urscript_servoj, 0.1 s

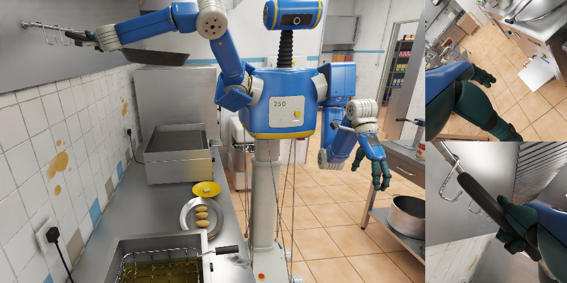R joints 135 46 105 89 -53 56 -62, 77 -767 789, -61 -47 -64, -68 -10 72, 0, tips 56 102 76, 22 38 73, 6 33 64. L joints 16 -4 -8 136 -9 -115 6, 468 138 401, 0 0 -100, -100 0 0, 96, tips 15 12 123, 21 -106 124, 4 -106 125. Torso joints 847. Base. Camera 1085 -393 793, -93 6 -37, 8 100 -2
servoj([2.3544, 0.7948, 1.8374, 1.5568, -0.9165, 0.9816, -1.0844]) # right
rq_move(255) # right
set_thumb([0.056, 0.102, 0.076]) # right
set_index([0.022, 0.038, 0.073]) # right
set_middle([0.006, 0.033, 0.064]) # right
servoj([0.2849, -0.0629, -0.1365, 2.3764, -0.1640, -2.0141, 0.1082]) # left
rq_move(0) # left
set_thumb([0.015, 0.012, 0.123]) # left
set_index([0.021, -0.106, 0.124]) # left
set_middle([0.004, -0.106, 0.125]) # left
set_torso([0.847])
set_base([0.000, 0.000, 0.0000])

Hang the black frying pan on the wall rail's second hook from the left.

servoj([2.3758, 0.7987, 1.8297, 1.5346, -0.8816, 0.9958, -1.1825]) # right
set_thumb([0.065, 0.095, 0.080]) # right
set_index([0.022, 0.039, 0.068]) # right
set_middle([0.005, 0.038, 0.057]) # right
servoj([0.2826, -0.0622, -0.1344, 2.3769, -0.1617, -2.0119, 0.1072]) # left
set_base([0.000, 0.000, -0.0002])
